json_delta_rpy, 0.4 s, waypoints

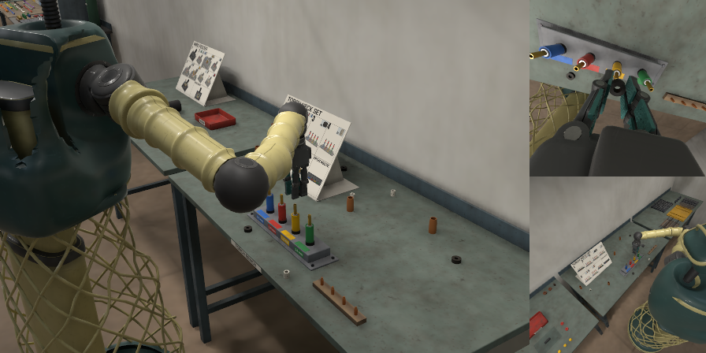R 398 -548 184, 0 -1 -100, -40 -92 1, 24. Base. Camera -858 -1429 957, 71 56 -43, 60 -80 -5

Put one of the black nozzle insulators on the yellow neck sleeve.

{"arm": {"position": {"x": -3.7, "y": 2.2, "z": -26.6}, "rotation": {"roll": 0.7, "pitch": 0.1, "yaw": 0.0}, "grip": 0.13}}
